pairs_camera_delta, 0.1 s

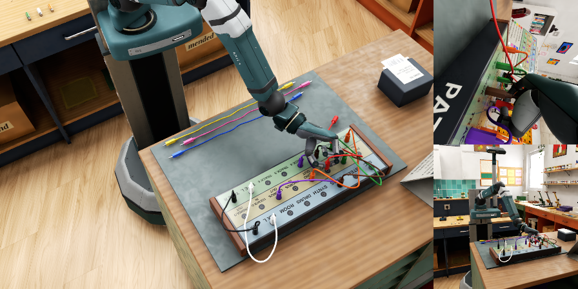R 306 64 1229, 21 98 -7, 97 -22 -12, 1, tips 16 34 107, 20 54 109, 7 45 63. Base. Camera 1147, -7 -58 -81

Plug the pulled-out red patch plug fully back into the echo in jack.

position x=+0 y=-3 z=-6 rotation rx=-0.2 ry=+0.2 rz=-0.1 grip=-1 thumb thumb_x=+3 thumb_y=+11 thumb_z=-6 index index_x=+1 index_y=-14 index_z=-8 middle middle_x=+0 middle_y=+0 middle_z=+0 | base forward=+0 left=+0 turn_left=+0.0
